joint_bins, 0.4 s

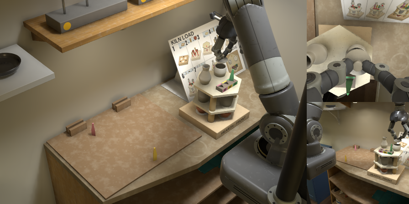R joints -8 30 -57 102 18 67 10, 530 -307 288, 17 -1 -99, -1 -100 1, 12, tips 0 -19 176, 30 95 176, 0 16 177, -30 95 176. Torso joints 856. Base. Camera -350 921 1163, 58 -55 -60, -69 -73 1

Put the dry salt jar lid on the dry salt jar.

131 132 132 131 135 121 126 0 128 128 128 128 127 129 128 130 129 128 127 128 128 128 128 128
